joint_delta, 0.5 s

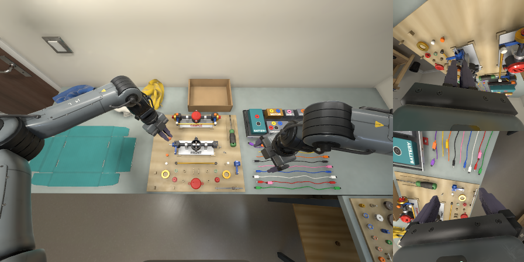R joints 120 54 -125 133 -71 6 55, 354 -261 223, 0 0 -100, -94 -33 0, 94. L joints 85 36 -101 87 -68 24 17, 473 135 135, -27 -39 -88, 82 -58 0, 12. Torso joints 679. Base. Head 0 66. Camera 220 0 769, 41 0 -91, 0 -100 0

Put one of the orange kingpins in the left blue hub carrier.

R500499500499500500500500 L396610598670613317846488 B500500500
